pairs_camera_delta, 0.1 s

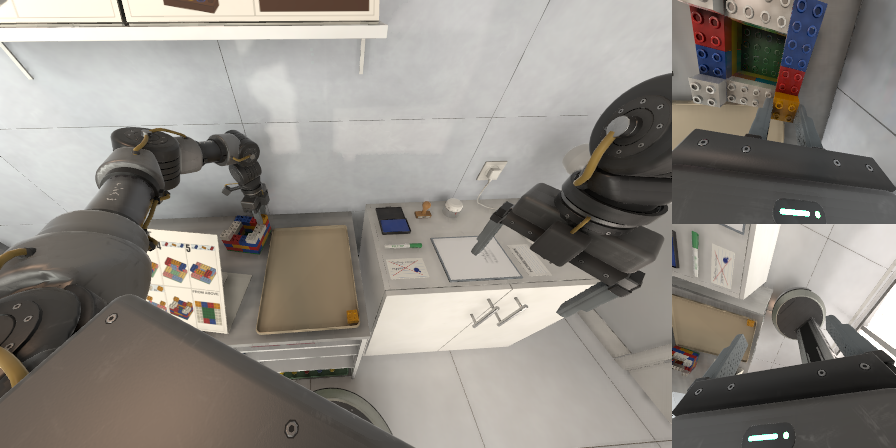R 263 72 321, 0 69 73, 60 58 -55, 110. L -281 -26 849, 0 68 73, 14 -72 68, 30. Base. Camera 686, 0 -68 -73

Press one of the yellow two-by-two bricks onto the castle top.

R: position x=+0 y=+0 z=+0 | L: position x=+0 y=+7 z=+8 rotation rx=+0.0 ry=+0.0 rz=-0.1 grip=-11 | base forward=+0 left=+0 turn_left=+0.0
